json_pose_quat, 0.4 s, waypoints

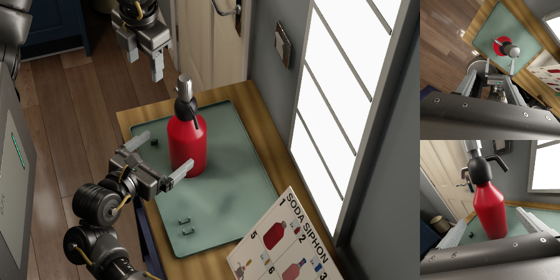R 383 224 898, 66 72 -21, 74 -68 0, 110. L 355 272 1114, 0 0 -100, 64 -77 0, 60. Camera 406 -647 2100, 5 60 -80, 100 -8 0
{"right": {"position": [0.383, 0.224, 0.898], "rotation": [0.254, -0.712, -0.313, -0.575], "gripper": 0.110}, "left": {"position": [0.355, 0.272, 1.114], "rotation": [0.002, -0.940, -0.342, -0.002], "gripper": 0.060}}

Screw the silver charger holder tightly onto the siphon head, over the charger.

{"done": true}
